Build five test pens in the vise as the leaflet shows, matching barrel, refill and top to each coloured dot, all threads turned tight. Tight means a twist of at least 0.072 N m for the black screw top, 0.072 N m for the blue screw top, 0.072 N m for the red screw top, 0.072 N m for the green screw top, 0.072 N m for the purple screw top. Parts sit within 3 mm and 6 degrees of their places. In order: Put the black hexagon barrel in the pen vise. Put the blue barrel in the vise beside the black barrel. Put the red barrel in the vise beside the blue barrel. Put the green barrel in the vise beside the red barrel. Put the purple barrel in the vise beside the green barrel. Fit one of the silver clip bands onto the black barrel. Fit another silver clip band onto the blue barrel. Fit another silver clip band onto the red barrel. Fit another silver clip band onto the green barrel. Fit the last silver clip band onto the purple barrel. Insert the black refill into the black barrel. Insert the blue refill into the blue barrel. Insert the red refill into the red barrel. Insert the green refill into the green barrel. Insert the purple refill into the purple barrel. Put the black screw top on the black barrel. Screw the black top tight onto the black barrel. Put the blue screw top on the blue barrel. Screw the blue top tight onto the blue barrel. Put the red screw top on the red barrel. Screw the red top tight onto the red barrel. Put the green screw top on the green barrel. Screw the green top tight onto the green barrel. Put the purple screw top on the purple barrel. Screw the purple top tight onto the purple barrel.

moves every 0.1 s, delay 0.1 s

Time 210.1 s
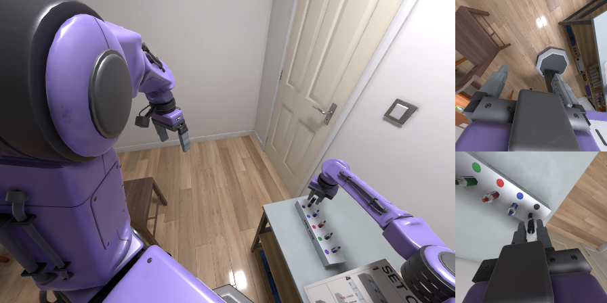C543 R601662337500600500412500548024e599589255 L455587348500600500586500449094e471507269

R500499500500454500500e500505499
hold
R501500500500492500500
hold
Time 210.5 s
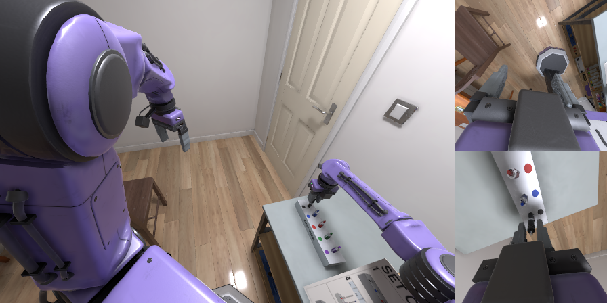C543 R601662337500600500400500500024e599590255 L455587348500600500586500449094e471507269

hold
hold
R499500500500501500476
hold
